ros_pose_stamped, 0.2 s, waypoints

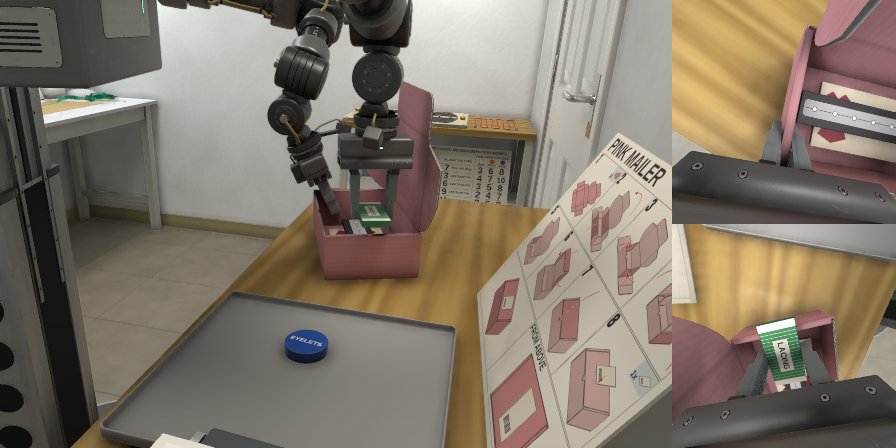R 523 -104 111, 0 0 -100, -100 -7 0, 44. L 470 116 43, 42 3 -91, 7 -100 0, 9. Base. Camera 430 -897 383, 4 94 -35, 100 -4 3
right_pose: {position: {x: 0.5232, y: -0.1035, z: 0.1111}, orientation: {x: 0.731, y: -0.682, z: 0.002, w: 0.000}}
right_gripper: {position: 0.0439}
left_pose: {position: {x: 0.4699, y: 0.1162, z: 0.0429}, orientation: {x: -0.976, y: -0.036, z: -0.215, w: 0.008}}
left_gripper: {position: 0.0089}
base: {forward: 0.0000, left: 0.0000, turn_left: 0.000}

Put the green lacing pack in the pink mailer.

right_pose: {position: {x: 0.5177, y: 0.0033, z: 0.0939}, orientation: {x: 0.731, y: -0.683, z: 0.003, w: -0.003}}
right_gripper: {position: 0.0416}
left_pose: {position: {x: 0.4695, y: 0.1163, z: 0.0429}, orientation: {x: -0.976, y: -0.032, z: -0.217, w: 0.005}}
left_gripper: {position: 0.0000}
